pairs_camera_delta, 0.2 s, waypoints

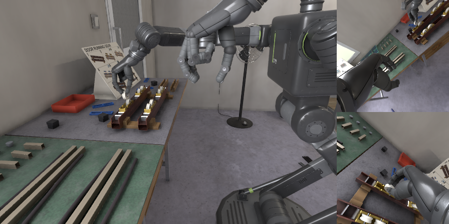R -170 -84 792, 4 92 39, -99 -3 17, 6, tips 15 36 124, 23 57 125, 6 57 125, -10 43 56, -22 42 50. L 77 -72 404, 3 92 39, 95 10 -31, 33, tips 15 -23 124, 24 -71 125, 6 -71 125, -10 -40 66, -22 -39 60. Base. Camera 1196, -3 -92 -38

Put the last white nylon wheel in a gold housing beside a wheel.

R: position x=-6 y=+16 z=-8 rotation rx=-0.1 ry=-0.1 rz=+0.4 grip=-6 thumb thumb_x=-1 thumb_y=+12 thumb_z=-4 index index_x=-1 index_y=-5 index_z=-1 middle middle_x=+0 middle_y=-7 middle_z=-3 ring ring_x=+0 ring_y=+0 ring_z=+0 little little_x=+0 little_y=+0 little_z=+0 | L: position x=+0 y=+0 z=+0 rotation rx=+0.1 ry=+0.0 rz=+0.1 grip=+1 thumb thumb_x=+0 thumb_y=+1 thumb_z=+0 index index_x=+0 index_y=+0 index_z=+0 middle middle_x=+0 middle_y=-1 middle_z=+0 ring ring_x=+0 ring_y=+0 ring_z=+0 little little_x=+0 little_y=+0 little_z=+0 | base forward=+0 left=+0 turn_left=+0.0
